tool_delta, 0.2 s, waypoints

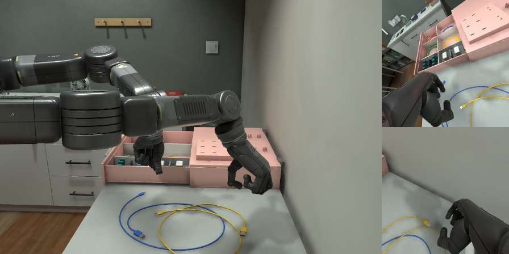R 133 398 712, -18 98 5, 95 19 -25, 11, tips 17 28 106, 17 66 108, 6 43 74, -10 40 66, -22 39 60. L -97 410 841, 6 98 -19, 30 -20 -93, 11, tips 17 -28 106, 18 -65 108, 7 -44 74, -10 -40 66, -21 -40 59. Base. Camera 1324, 0 31 95, 100 0 0

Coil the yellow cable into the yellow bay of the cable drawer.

R502505527492500500501t500500500i500499500m500500500l500500500 L500491526500500500499t500499499i500502499m499500500r500499500l500500500 B500500500
